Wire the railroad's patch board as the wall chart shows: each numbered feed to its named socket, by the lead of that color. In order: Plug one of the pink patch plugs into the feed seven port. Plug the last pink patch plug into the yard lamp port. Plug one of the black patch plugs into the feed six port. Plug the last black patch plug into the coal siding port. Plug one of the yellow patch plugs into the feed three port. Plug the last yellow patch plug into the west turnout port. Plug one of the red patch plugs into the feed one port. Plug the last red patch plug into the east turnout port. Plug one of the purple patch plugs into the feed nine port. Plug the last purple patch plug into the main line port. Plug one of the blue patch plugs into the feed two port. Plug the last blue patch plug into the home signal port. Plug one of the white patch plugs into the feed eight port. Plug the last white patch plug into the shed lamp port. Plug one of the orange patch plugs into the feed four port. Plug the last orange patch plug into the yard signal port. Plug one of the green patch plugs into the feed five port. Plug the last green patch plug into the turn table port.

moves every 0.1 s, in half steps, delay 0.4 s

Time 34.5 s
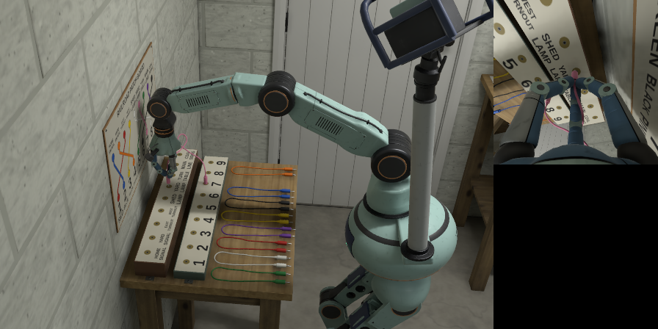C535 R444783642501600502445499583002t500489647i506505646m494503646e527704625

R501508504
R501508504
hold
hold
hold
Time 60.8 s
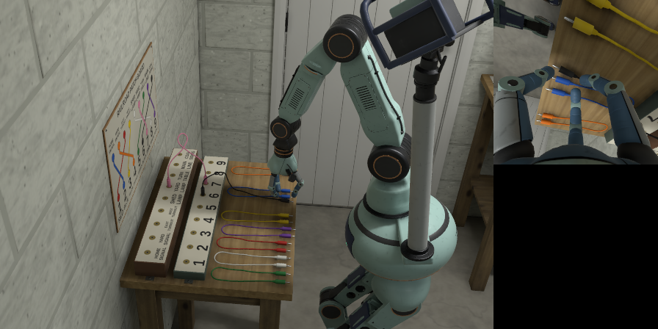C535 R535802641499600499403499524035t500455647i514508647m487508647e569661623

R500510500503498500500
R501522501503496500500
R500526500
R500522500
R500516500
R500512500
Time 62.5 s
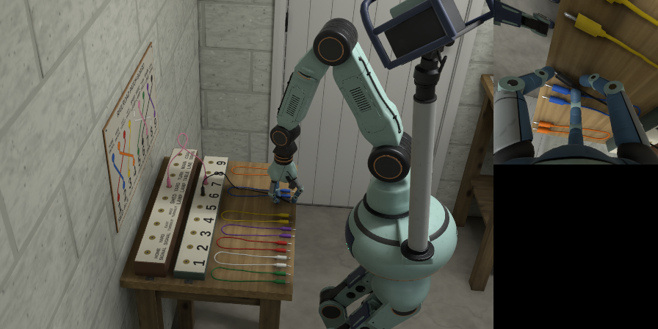C535 R535808642499600501403499523033t500455646i513507647m488507647e563665626

Rt500501501i496498499m504498499
hold
Ri496498498m503498499
Ri496497497m504497498
R500502500499500501500t500500499m505497497
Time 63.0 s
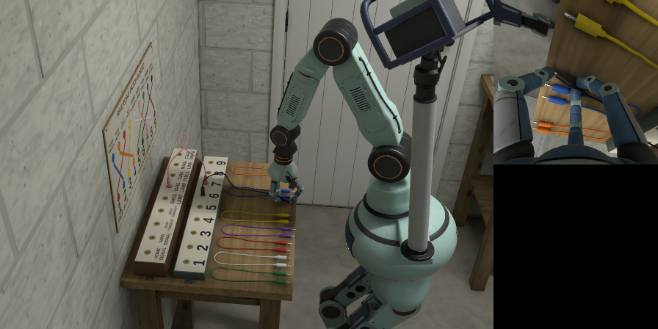C535 R535808642499600501403499523025t500455646i507504646m493504646e563665626

Rt500500498
Rt500499498i499500500m501500499
Ri500501500m500501500
Rt500501500
Rt500502501i500501500
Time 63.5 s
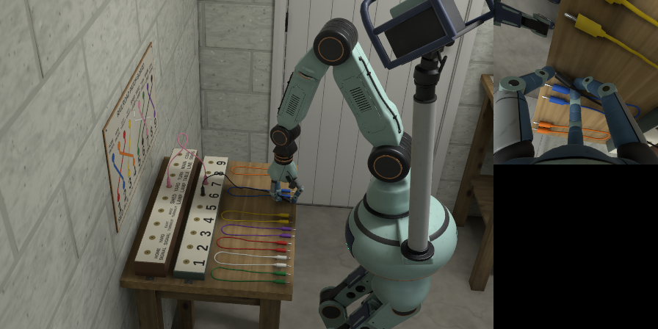C535 R535808642499600500403499523021t500455647i505502645m495502645e563665626

R499500499500500497500t500503502m500501500
R497500500497500483500t500502502
R497500500492500468500t500502502
R496500501491500458500t500500501
R496500501491500458500t500498500
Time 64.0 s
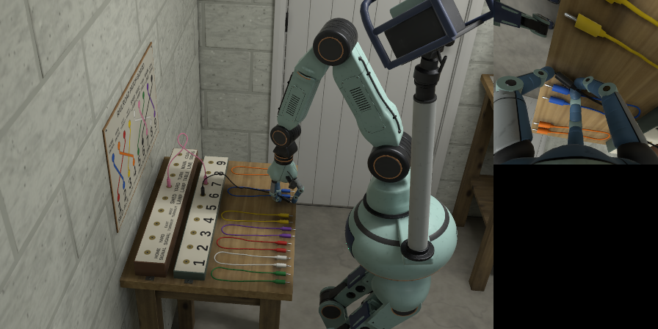C535 R535808642499600500403499523022t500455646i506503645m495503645e563665626

R496500501491500458500t500498499
R497500500491500458500
R499502501491500458500
R499502501491500458500
R497502500491500461500
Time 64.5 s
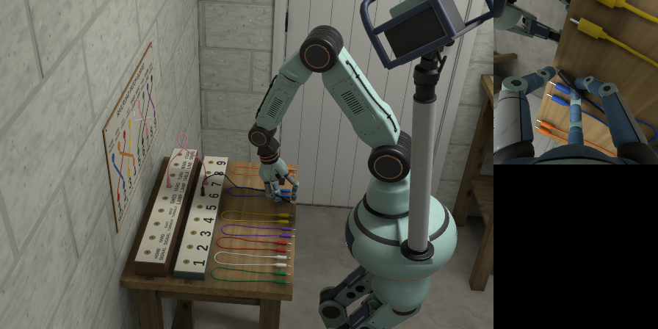C535 R535808641530595493407531522023t500456648i506503645m494503645e555671628

R497502500492500462500
R500500500495500476500
R501500499497500492500
R501500499
hold
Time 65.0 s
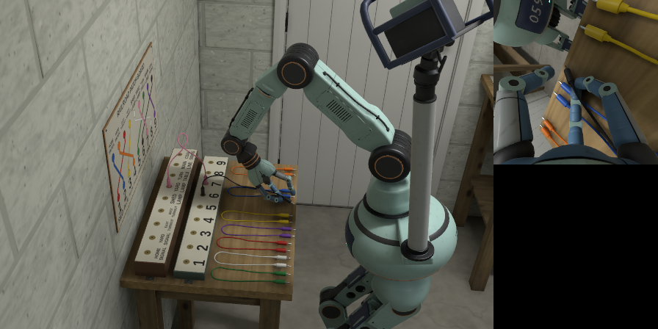C535 R535807642563576485426565517023t500455647i506503645m494503645e540686632

hold
Rt500508500
Rt500503502
Rt500503502
Rt500503502
Rt500503502
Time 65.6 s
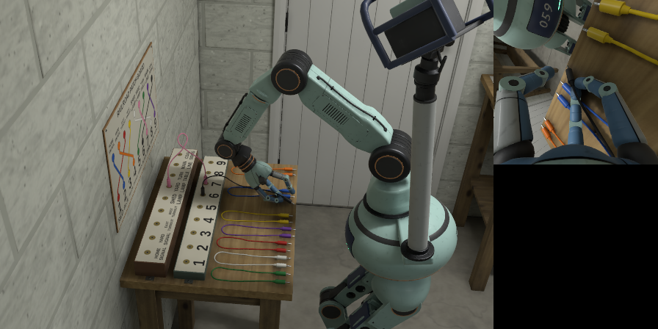C535 R535807641569571484431571516023t500455647i506503646m494503645e536691633

Rt500504502
Rt500505501
Rt500507500
Rt500508500
Rt500508499
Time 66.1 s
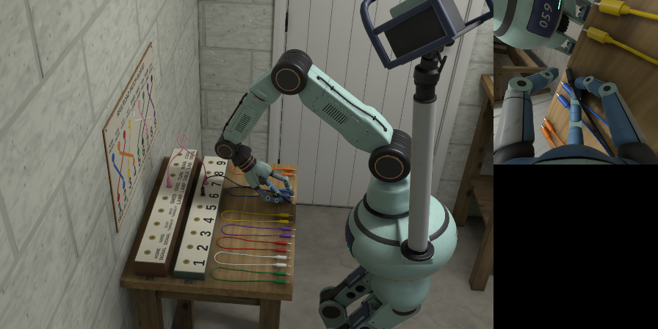C535 R535807641569571484431571516019t500462650i506503646m494503645e536691633

Rt500508499
Rt500508499
Rt500507499
R500496500t500507499
R500490500t500508498i499500500
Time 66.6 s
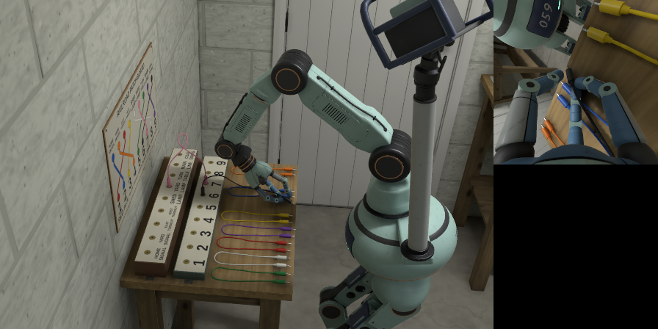C535 R535807641569571484431571516013t500471650i506503646m494503645e536691633

R500480500t500508498i498499500m501499500
R500472500t500509497i498498499m501498500
R500468500t500510496i497496498m501497499
R500468500t500510496i497494497m502495499
R500472500t500510496i497494497m502495498
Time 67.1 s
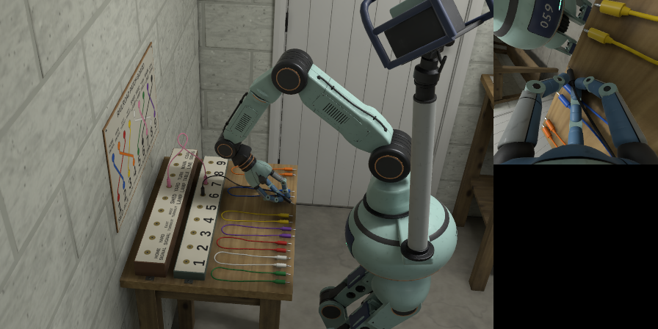C535 R535806641569571484431571516006t500481649i506504646m494504645e537690633

R500478500i498493497m503495498
R501488501
hold
R500500500
hold
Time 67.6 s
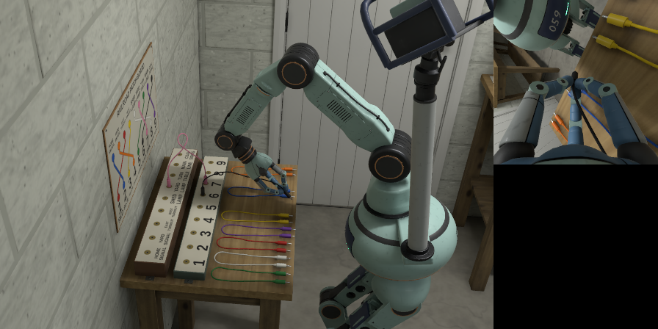C535 R535798641568571484431570516002t500487648i505504646m494503646e541685632

R500498500
R500490500
R499476501500498500500
R493452504496496501500
R483432509490490504500
R461418523479478516500
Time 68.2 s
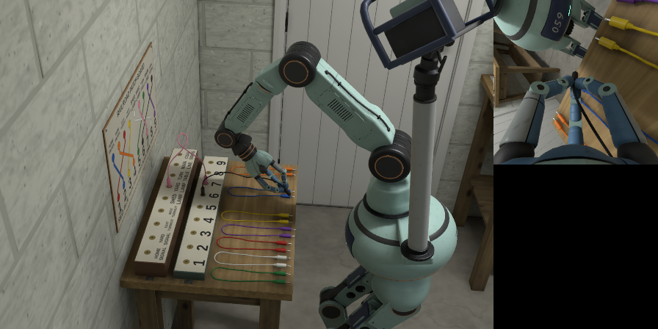C535 R535797641569571484431571516001t500487648i506504646m494503646e542684631

R436416538468464525500
R416430549464454532500
R405450555464446535500
R399470558465440536500t500505498i499499499m500500499
R396484558467438534500t500507497
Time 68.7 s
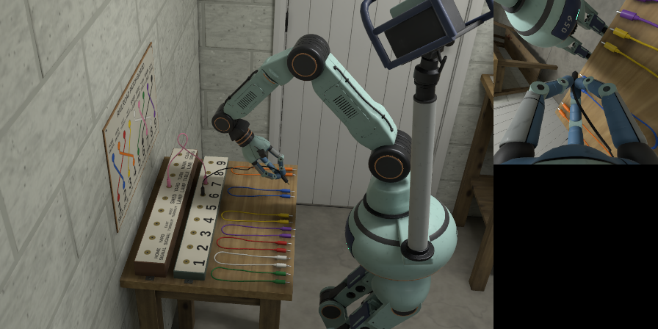C535 R531783644566574484426567504001t500487648i506503646m494503646e548677630

R395490560469434534500t500510496m499500500
R396494561474432536500t500510495i498496498m500499498
R399496558478430534500t500510495i498494498m501497498
R398496560482428536500i497492497m503494497
R399498558486428534500
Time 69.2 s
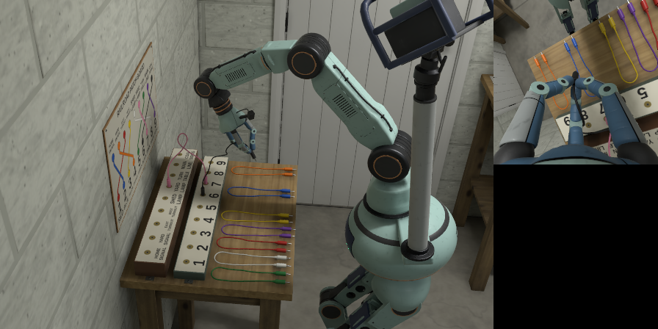C535 R505770659548587486423534447002t500488648i506505646m494504646e546680634

R396500558489424534500
R398504557495422534500
R401506557501424534500
R417510548505434530500
R434520539506444525500
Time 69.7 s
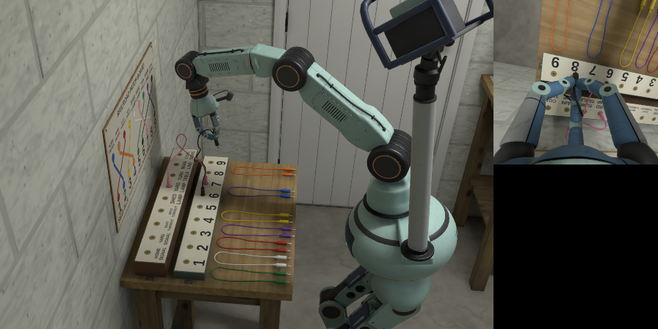C535 R477768675526596492468501405002t500490647i506506646m493504646e537695642

R459536525506464517500
R479548513503484508500
R490550502501494504500
R494550497
R496536496
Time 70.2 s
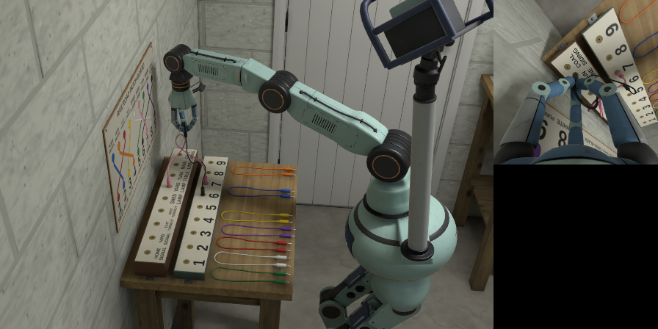C535 R455769688504600500528499404002t500490647i506506646m493504646e529716649

R496522496501500501500
R497510497
R499502499
hold
hold
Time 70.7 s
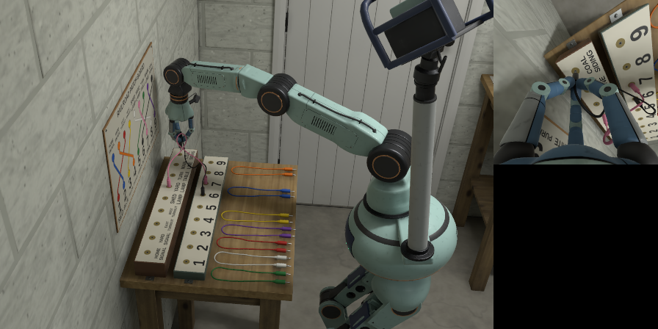C535 R450782690498600502540503408002t500490647i506506646m493504646e529718649

R499504499
R497510497499500501500
R497512494
R499508496
R497508497
R497508497
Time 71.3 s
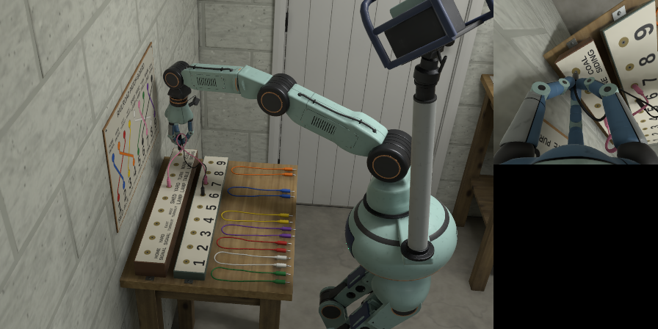C535 R450784690497600503540504409002t500490647i506506646m493504646e529717648

R497506497
Rt500501500i498494498m503498500
Rt500501499
hold
Rt500505497m504497498
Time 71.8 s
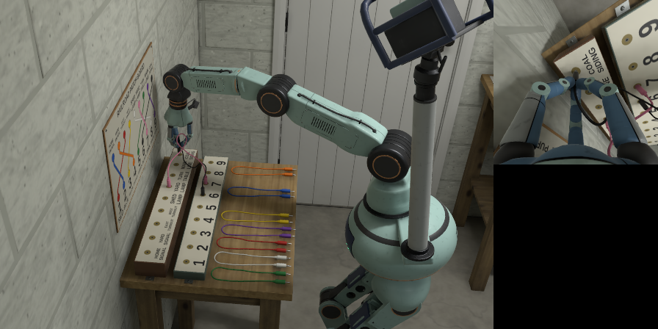C535 R449786689497600502540503408002t500490647i506506646m493504646e528718648

Rt500505498i499499500m502499499
R501508501t500509496i493496496m508495495
R501512501t500514493i487492492m514492491
R501516501t500515492i485491490m516491489
R501518501
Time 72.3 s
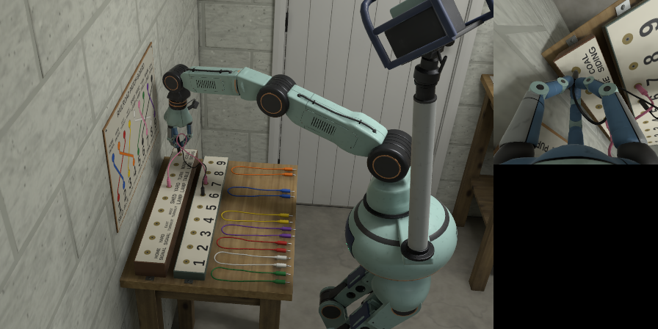C535 R449786689496600502540503408002t500487647i506504646m494503646e528718648

R501516501
R499520501
R499524501
R499528501
R499526501
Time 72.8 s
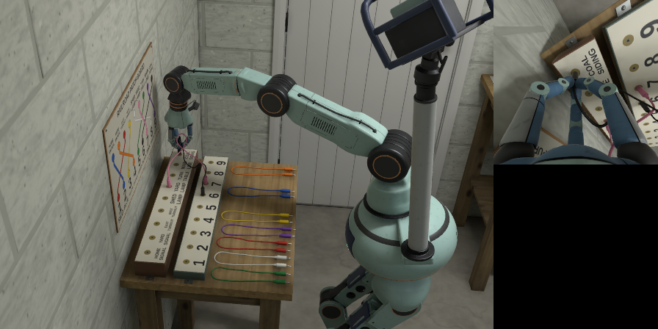C535 R449787689496600502540504409000t500489647i506505646m495504646e528718648

R500530500
R499534501
R497502503
R499502501
R499504501
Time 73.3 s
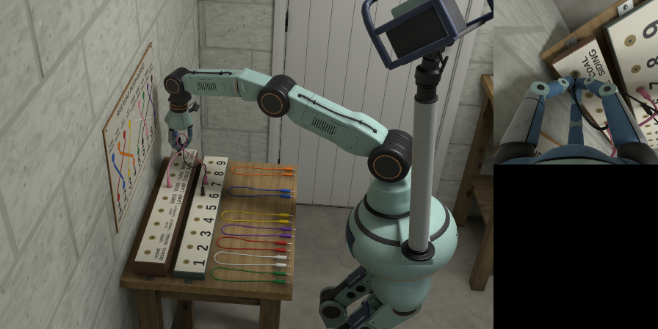C535 R449789689496600503540504409000t500489647i506504646m495504645e528718648

hold
hold
hold
R500502500
R500498500
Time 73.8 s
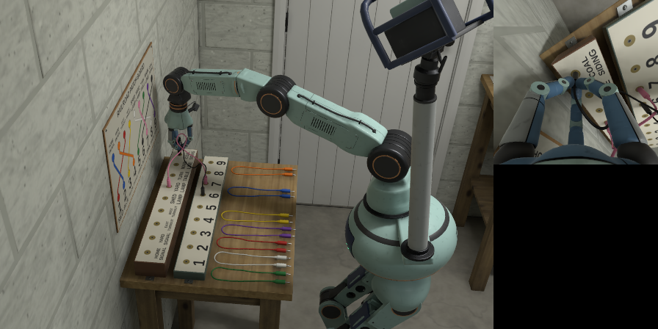C535 R449789689497600502540503408001t500489647i506505646m495504646e528719648

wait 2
Rt500496499i504502500m496502500
hold
Rt500495499
Rt500495499i504502500m496502500
Rt500495499i505502500m495502500
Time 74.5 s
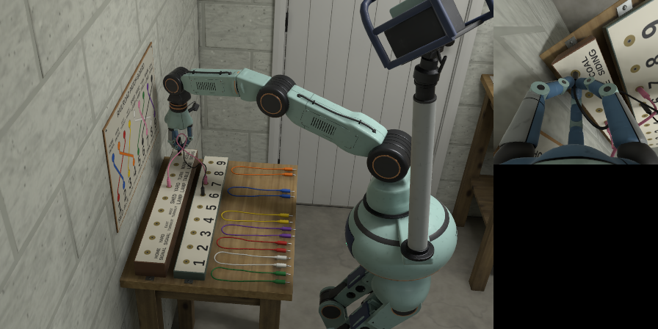C535 R449789689497600502540503408001t500489647i506505646m495504646e528718648

Rt500493500i504501501m496502501
Rt500492501m497501501
Rt500491502
Rt500491501
Rt500491501
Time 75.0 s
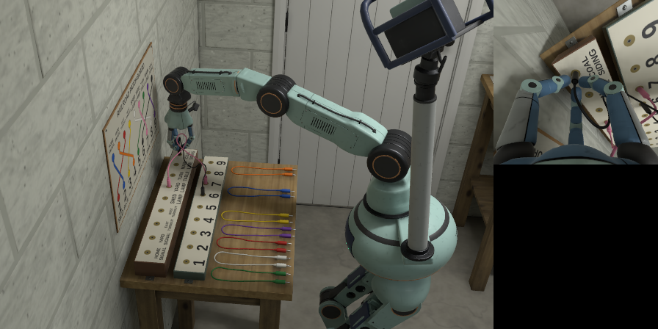C535 R449788689497600502540503409015t500481645i512508646m489507645e528718648

Rt500491500
Rt500491500
R500498500t500491500
R500490500499500499500t500492500
R503478500
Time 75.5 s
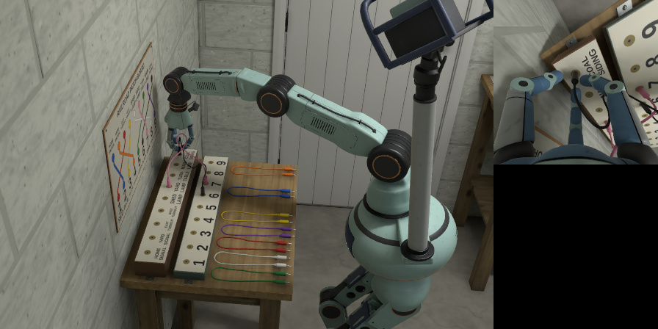C535 R449788689497600502540503409026t500468647i514508647m488508646e528718648

R504456499
R506434497
R507418496
R510412496499502499500
R518426487499510496500
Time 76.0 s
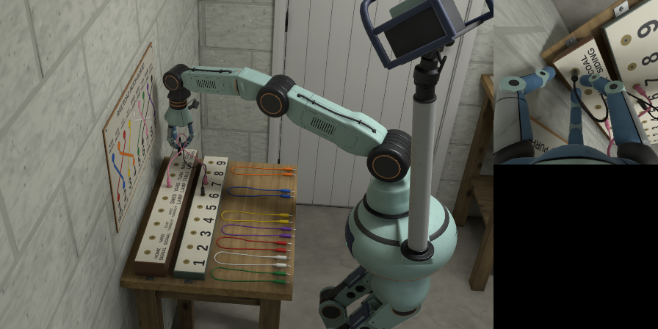C535 R450785689497600501540502408034t500456647i514508647m488508646e528718648

R529452475498524493500
R547482457497542489500
R566506441496556487500
R579520427497564486500
R588524421501568487500
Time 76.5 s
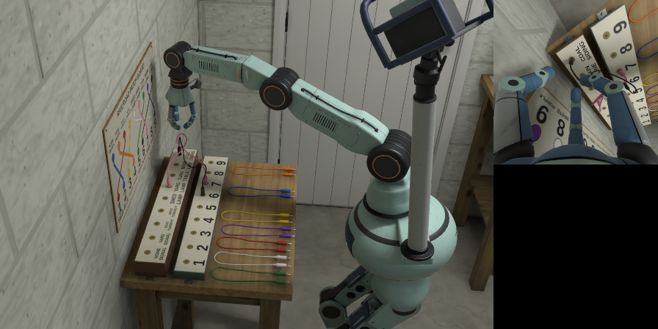C535 R453765687499600501535501406034t500456647i514508647m487508646e530712647

R589528419504570490500
R591528418506570491500
R591528418506568494500
R591530418508566497500
R591528418507566498500
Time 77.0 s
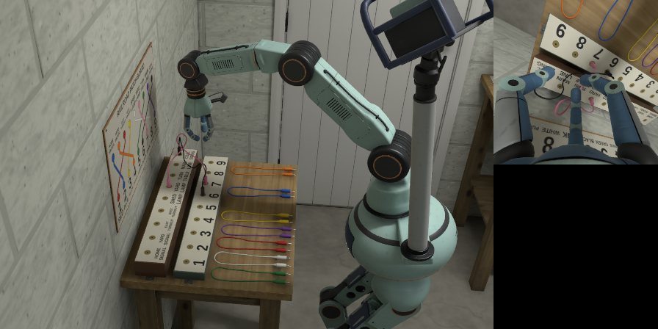C535 R473768668509600498480500402034t500455647i514508647m487508646e542686637

R592528416507566501500
R592528416506564503500
R592528416506562503500
R592528416504562504500
R591530418504560507500
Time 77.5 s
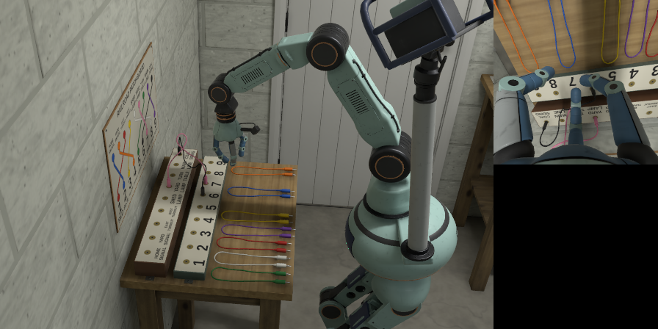C535 R497776646509600499426506434034t500455647i514508647m487508646e558668624

R585534424500556508500
R578540431499552507500
R557548450497540506500
R533554468499524504500
R515556487499512501500
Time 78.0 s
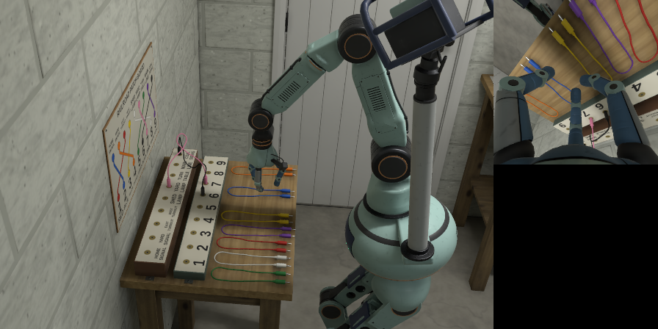C535 R521784623503600501401503485034t500455647i514508647m487508646e575658615

R504550499
R500538506500502500500
R499522507500502500500
R499510504
hold
